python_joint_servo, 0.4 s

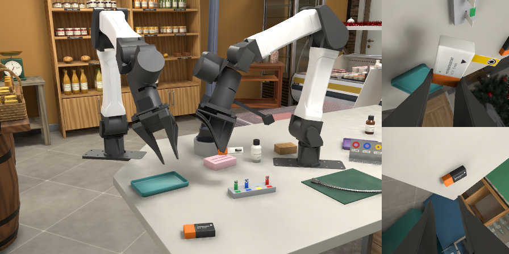R joints 35 4 108 30 87 29, 373 -39 119, 47 40 -79, -21 92 34, 30. L joints 64 -12 125 39 106 -25, 245 67 99, 45 -28 -85, 89 16 42, 29. Camera 1107 150 397, -95 -18 -27, -18 98 -2
right.servo_j([0.618, 0.067, 1.881, 0.532, 1.514, 0.513])
right.gripper.move(0.030)
left.servo_j([1.121, -0.202, 2.177, 0.676, 1.858, -0.428])
left.gripper.move(0.029)

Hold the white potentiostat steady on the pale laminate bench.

right.servo_j([0.660, 0.223, 1.651, 0.718, 1.281, 0.310])
left.servo_j([1.393, -0.474, 2.425, 0.668, 2.022, -0.559])
left.gripper.move(0.019)
